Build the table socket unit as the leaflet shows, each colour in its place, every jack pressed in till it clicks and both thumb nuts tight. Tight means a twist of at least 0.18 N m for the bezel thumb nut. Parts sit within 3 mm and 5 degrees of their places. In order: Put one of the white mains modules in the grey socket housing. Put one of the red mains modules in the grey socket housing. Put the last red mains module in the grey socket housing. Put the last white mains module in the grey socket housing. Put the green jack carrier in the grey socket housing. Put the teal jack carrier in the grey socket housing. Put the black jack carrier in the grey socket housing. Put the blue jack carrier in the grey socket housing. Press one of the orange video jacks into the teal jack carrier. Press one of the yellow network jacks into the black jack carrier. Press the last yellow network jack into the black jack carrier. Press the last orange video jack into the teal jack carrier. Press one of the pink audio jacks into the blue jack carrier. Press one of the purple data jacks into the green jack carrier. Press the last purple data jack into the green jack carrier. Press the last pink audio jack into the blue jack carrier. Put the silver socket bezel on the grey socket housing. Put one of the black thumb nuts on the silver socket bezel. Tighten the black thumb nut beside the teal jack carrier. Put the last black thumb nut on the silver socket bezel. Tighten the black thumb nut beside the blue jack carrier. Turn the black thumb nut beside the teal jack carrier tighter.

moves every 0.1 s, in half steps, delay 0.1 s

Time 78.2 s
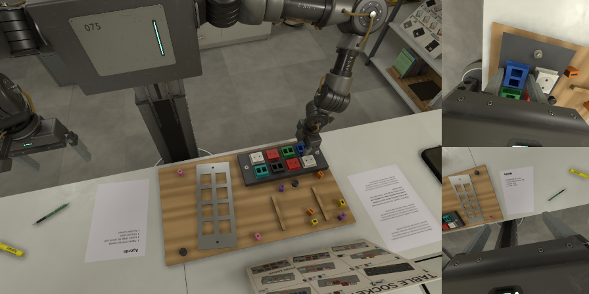C557 R400630325500600500402500480110e341543316 L574722389500600500520500402048e592600421

L506460487500516500500
L514472470500536500500
L521486453500558500500
L528498438502578499500
L534500428500590500500
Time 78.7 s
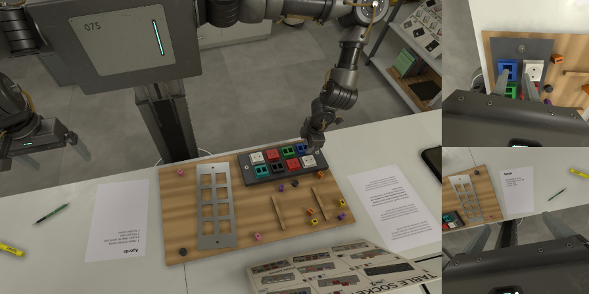C557 R399629325500600500402500480110e341543316 L576715384500600500494500400029e592598421

L536500423500596500500
L533500426500592500500e494502435
L527506439500578500500
L521512453499558498500
L513516475499534498500
